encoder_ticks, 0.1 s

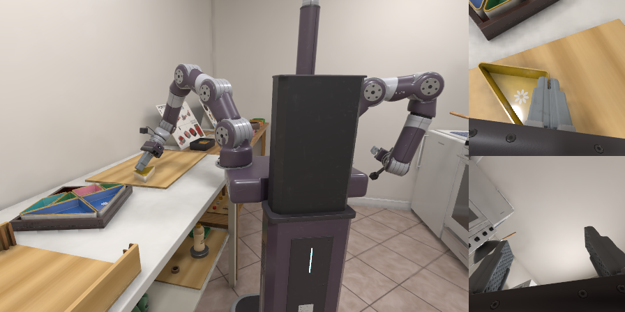R joints 107 30 41 122 -78 -88 13, 193 -495 88, 88 -47 -9, 46 77 44, 94. L joints 39 33 24 90 121 -57 133, 264 563 47, -52 50 -69, 76 64 -10, 2. Torso joints 660. Base. Camera -769 286 382, 95 -12 -27, -12 -99 0
3270,2389,2519,3440,1159,1049,2191,94,2497,2424,2324,3077,3430,1400,3559,2,660,0,0,2048

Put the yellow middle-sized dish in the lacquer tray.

3270,2389,2519,3440,1159,1049,2191,94,2497,2412,2318,3082,3438,1393,3546,0,660,0,0,2048
